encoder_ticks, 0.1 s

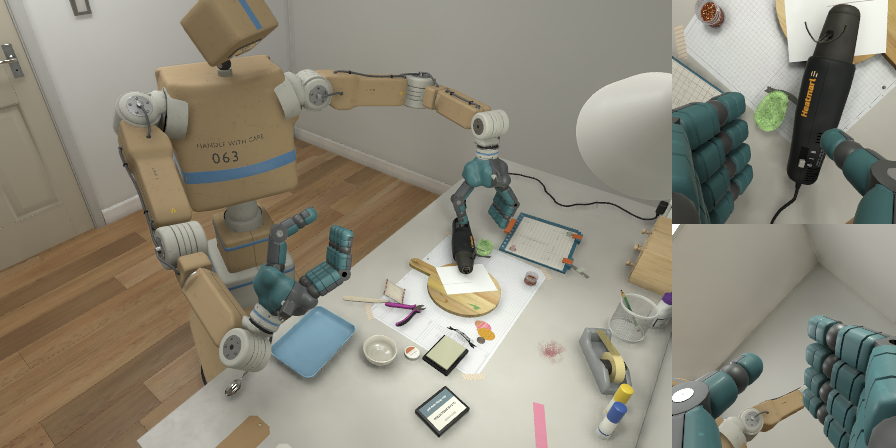R joints 56 6 39 141 -98 54, 608 20 1106, -25 72 65, 46 68 -57, 43, tips 0 -36 180, 43 33 184, 14 33 184, -14 33 184, -43 33 184. L joints 6 83 94 83 -83 71, 460 591 870, 18 -2 -98, -41 -91 -6, 74, tips 0 52 180, 43 -48 184, 14 -48 184, -14 -48 184, -43 -48 184. Torso joints 418. Camera 1215 -252 1605, -72 36 -59, 44 90 0
2683,2117,2491,3652,938,2664,43,0,-36,180,43,33,184,14,33,184,-14,33,184,-43,33,184,2115,2997,3115,2995,1107,2857,74,0,52,180,43,-48,184,14,-48,184,-14,-48,184,-43,-48,184,418

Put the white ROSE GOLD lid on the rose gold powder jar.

2683,2117,2491,3652,937,2664,43,0,-36,180,43,33,184,14,33,184,-14,33,184,-43,33,184,2125,2986,3074,2957,1120,2909,74,0,51,180,43,-48,184,14,-48,184,-14,-49,184,-43,-48,184,418
